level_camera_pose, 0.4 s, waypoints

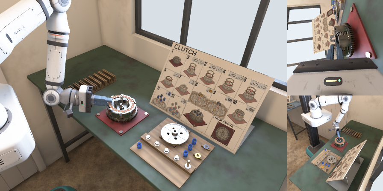R -140 591 703, 99 16 3, -16 99 0, 8. Camera 672, 0 62 78, 100 -1 0
R465648426599516503484599500008

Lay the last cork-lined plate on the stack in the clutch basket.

R462647426599516503484599500009
